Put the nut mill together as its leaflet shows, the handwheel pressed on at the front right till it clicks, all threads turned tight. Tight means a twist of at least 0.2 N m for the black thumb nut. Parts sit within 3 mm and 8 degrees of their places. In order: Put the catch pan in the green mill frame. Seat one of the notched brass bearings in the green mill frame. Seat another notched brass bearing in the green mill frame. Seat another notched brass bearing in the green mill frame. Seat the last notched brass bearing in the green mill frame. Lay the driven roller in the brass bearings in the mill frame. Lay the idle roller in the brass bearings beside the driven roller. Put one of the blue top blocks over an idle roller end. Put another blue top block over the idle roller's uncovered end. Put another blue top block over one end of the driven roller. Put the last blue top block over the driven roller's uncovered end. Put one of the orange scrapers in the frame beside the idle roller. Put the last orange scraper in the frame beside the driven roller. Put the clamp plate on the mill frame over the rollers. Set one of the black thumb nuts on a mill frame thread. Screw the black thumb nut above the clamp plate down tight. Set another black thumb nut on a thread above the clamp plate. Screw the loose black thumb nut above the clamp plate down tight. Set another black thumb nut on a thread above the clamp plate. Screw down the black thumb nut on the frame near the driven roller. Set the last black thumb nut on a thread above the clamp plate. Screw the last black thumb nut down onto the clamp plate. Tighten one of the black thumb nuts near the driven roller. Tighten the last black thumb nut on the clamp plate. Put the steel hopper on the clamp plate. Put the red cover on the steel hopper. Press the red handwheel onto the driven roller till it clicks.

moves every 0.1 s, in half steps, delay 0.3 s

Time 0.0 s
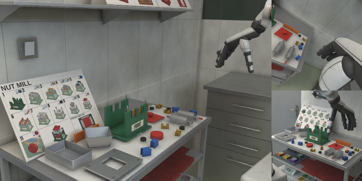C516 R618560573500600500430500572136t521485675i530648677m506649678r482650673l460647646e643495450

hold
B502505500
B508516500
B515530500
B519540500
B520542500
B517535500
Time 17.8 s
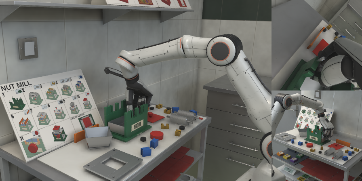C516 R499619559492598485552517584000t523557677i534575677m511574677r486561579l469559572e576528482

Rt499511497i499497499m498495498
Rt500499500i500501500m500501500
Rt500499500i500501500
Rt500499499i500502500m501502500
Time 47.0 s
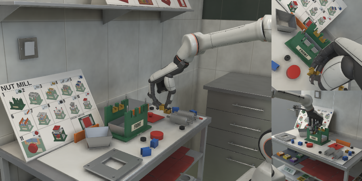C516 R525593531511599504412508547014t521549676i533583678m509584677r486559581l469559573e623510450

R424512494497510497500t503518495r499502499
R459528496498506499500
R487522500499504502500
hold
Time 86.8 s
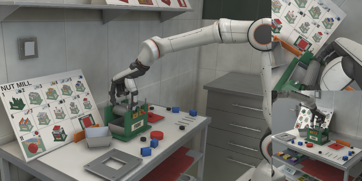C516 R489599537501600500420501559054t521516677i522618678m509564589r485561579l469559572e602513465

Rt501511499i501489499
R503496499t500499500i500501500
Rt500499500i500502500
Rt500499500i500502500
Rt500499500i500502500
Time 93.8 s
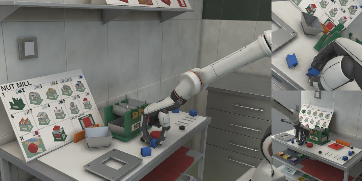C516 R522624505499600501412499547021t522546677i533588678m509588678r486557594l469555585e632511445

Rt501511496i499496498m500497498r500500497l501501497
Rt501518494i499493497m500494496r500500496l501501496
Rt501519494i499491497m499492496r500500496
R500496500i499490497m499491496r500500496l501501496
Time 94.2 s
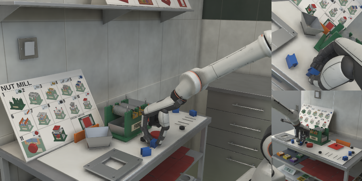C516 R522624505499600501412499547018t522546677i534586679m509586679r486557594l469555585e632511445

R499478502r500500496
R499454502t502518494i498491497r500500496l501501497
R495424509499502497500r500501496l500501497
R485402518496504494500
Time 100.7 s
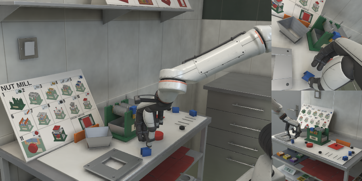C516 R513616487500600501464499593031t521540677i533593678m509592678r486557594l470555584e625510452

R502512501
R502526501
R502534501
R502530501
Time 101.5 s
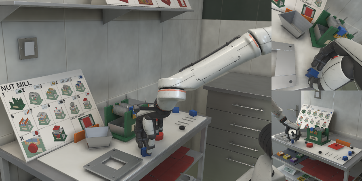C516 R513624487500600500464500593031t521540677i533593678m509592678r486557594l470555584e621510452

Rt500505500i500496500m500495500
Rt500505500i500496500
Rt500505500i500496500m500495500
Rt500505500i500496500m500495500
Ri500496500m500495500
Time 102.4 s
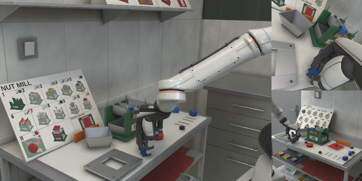C516 R513624487500600500464500593019t521546677i534586678m509585679r486557594l470555584e621510452

R502496501i499492498m499491497r500500496l501501496
R502474501500498500500r500500496l501501496
R502446501500496500500i498491497m500490496r500500496
R501414503498492499500r500500496l500501497
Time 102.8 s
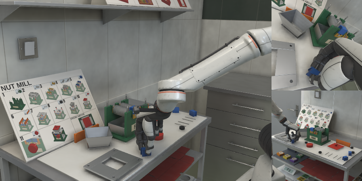C516 R513624487500600500464500593016t522549676i534586678m509586678r486557590l470556581e621510452

R497390508496488499500r500501496l500501497
R491380520496484499500
R481382534495482496500r499501496l500501497
R469396557495480496500
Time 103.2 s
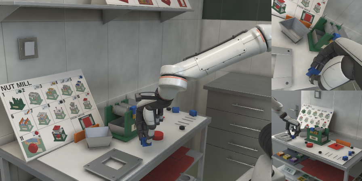C516 R513607487500600500458501591016t522549676i533586678m509585678r486557585l470557577e629511451

R455414577495478496500r499501497l500501497
R445440593497478497500
R437462603496478499500r500502498l500501499
R435480608496480499500
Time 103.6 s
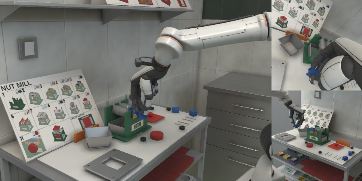C516 R506585498504600496445505584016t522549676i533586678m509585678r486558581l469558574e626510451

R435488610498480499500
R435496608498480499500
R436504607498480499500
R437522605498480499500
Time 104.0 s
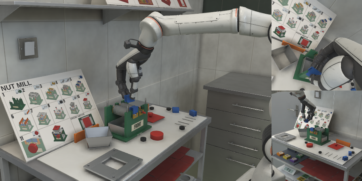C516 R492579520508599493433510573016t522549676i533586678m509585678r486560580l469559572e607512459

R446540591497480501500
R465550562499484502500
R483550530501490503500
R495530507
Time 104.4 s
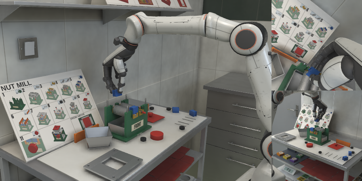C516 R478583542512599491422515561016t522549676i533586678m509585678r486560580l469559572e587520475

hold
R503500499501500503500
R503498499
hold
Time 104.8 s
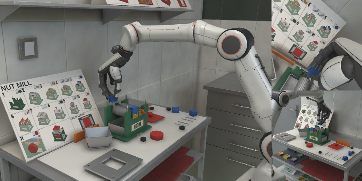C516 R476590546512599492419514557016t522549676i533586678m509585678r486560580l469559572e584523478

R503500499
R504504499501496503500
R504508499502494505500
R506508500501496504500
R504506499499498502500
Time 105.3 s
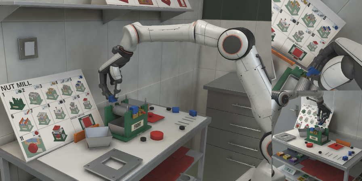C516 R476590546511599492419514557016t522549676i533586678m509585678r486560580l469559572e584522477

R502506501
hold
R503500497
R506498496
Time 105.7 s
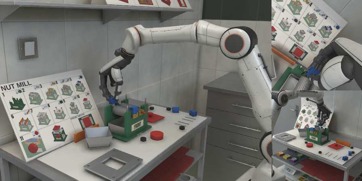C516 R476592546509599493417512555016t522549676i533586678m509585678r486560580l469559572e585522477

R508500495
R508500495
R508502496502500505500
R508504496507500509500
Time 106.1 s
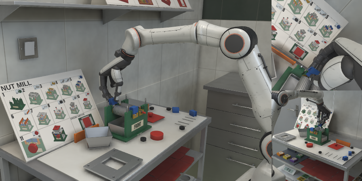C516 R477593546509599493417512555016t522549676i533586678m509585678r486560580l469559572e586521477

R508506496510500512500
R506506496510500514500
R505506498507500511500
R505504498504500506500
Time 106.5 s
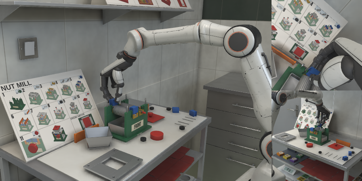C516 R477594545505600496417506555016t522549676i533586678m509585678r486560580l469559572e590519474

R504504499
hold
hold
hold
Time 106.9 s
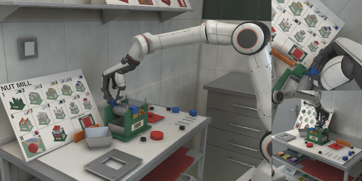C516 R477596545498600501417498555016t522549676i533586678m509585678r486560580l469559572e593517472

Rt500509498i500496499m499495498
Rt499500500i500499500m500499500
Rt500499500i500501500m500501500
Rt500499500i500502500m500502500
Rt500498500i500503500m500502500
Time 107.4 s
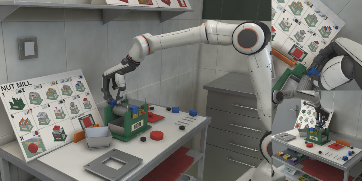C516 R477596545498600501417498555017t522548677i533586678m509585678r486560580l469559572e593517472

Rt500497500i500503500m500503500
Rt500493500i500505500m500505500r500500504l501497503
Rt500492500i500503500r500498505l500498504
Rt500492500r500496506l501497508
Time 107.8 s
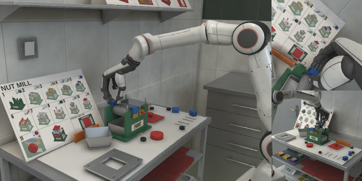C516 R478596545498600501417498555021t522547677i533589678m509588679r486560580l469559572e593517472

Rt500494500r500498508l500500505
R503486499m500500499l501499503
R503466499r500501505l501500502
R515442505501492503500t500502500r500500503l501500502
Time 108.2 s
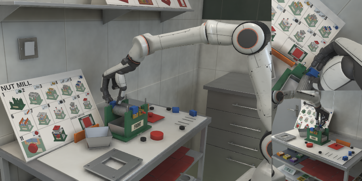C516 R478596545498600501417498555032t522539676i533593678m509593679r486557586l469556578e593517472

R535428515500478500500t500503500r500500503l500500502
R563440531500470500500t500503500l500500503
R592472546498466499500
R610504555498464499500
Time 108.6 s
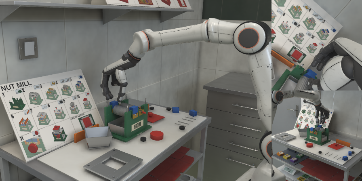C516 R479588546498600501414498551034t522538676i533593678m509592678r486557592l470556582e596516471

R614524556498466499500l501499501
R610534555498470499500
R612538555499470497500
R612540555499470497500
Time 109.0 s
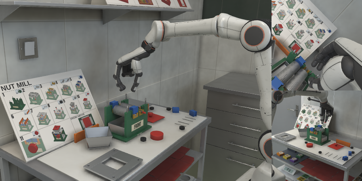C516 R499583556498600501404498528032t522540676i533593678m509593678r486557594l469556584e603515474

R611540553499472497500t500501500
R609540552499472497500
R608538554499470496500
R610540555498470495500
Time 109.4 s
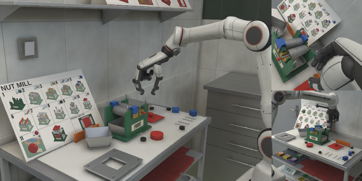C516 R522591567497600501400497505032t522540676i533593678m509593678r486557594l470555585e606516481

R610540555498470495500
R612542555499470496500
R609542552499472497500
R609544552497472497500
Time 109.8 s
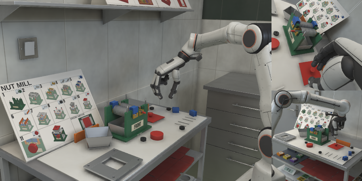C516 R545600579498600501401498483031t522541676i533593678m509593678r486557594l470555585e609521493

R607546551498470495500
R587546542499474496500
R564544529499480496500
R535530515499488496500
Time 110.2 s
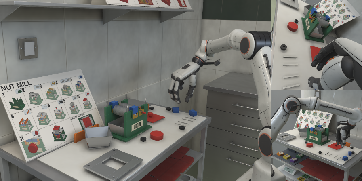C516 R568608590498600500407498462031t522541676i533593678m509593678r486557594l470555585e613531508

R516514504
hold
hold
hold
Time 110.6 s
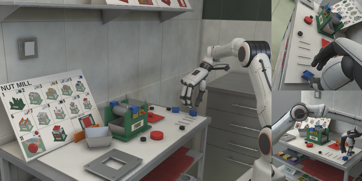C516 R579616596499600500413499450031t522541676i533593678m509593678r486557594l470555585e615537515

hold
hold
R499498497
hold
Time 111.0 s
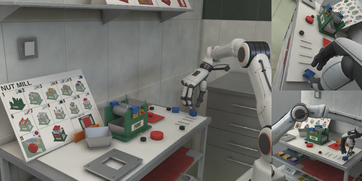C516 R579616596500600500413500450031t522541676i533593678m509593678r486557594l470555585e615537515

hold
hold
R500512494499500502500
R499526491
R498532493499500502500
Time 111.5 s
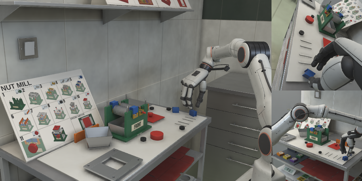C516 R579616596500600500413500450031t522541676i533593678m509593678r486557594l470555585e615537515

R499528497
R501518498
hold
hold
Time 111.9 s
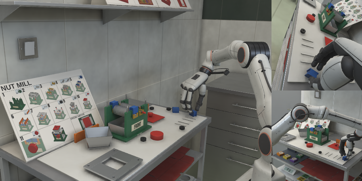C516 R579623595499600499413499450031t522541676i533593678m509593678r486557594l470555585e615537516

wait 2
Rt500504500i500495500m500496500
hold
Rt499504500i500494500m500496500
Rt499504500i500494500m500496500
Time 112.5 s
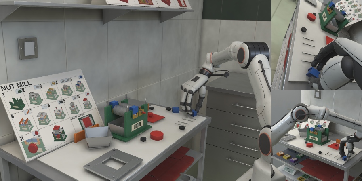C516 R579624595499600499413499450031t522541676i533592678m509592678r486557594l470555585e615537516

Ri500494500m500496500
Rt500504500i500494499m500496500
Rt500501500i500498499m499500500
Rt501508498i499496499m500498499r500500498l500500499
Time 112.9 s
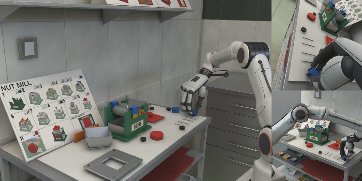C516 R579624595499600499413499450020t521545677i534585679m509587678r486557594l470555585e615537516

Rt502515495i499493497m499495497r500500496l501500496
Rt502520494i498490497m500492497r500500496
R498486495500502500500t502518494r500500496l501501496
R493468491500504500500i498490497m500492497r500500496l501501496
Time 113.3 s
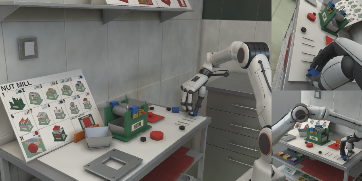C516 R579624595499600500413499450018t521546677i534584678m509586678r486557593l470555584e615537516

R474450478501512498500r500500496
R447442458499522496500r500501496l500501497
R426438441499530496500r500501496l500501497
R418438434501532496500
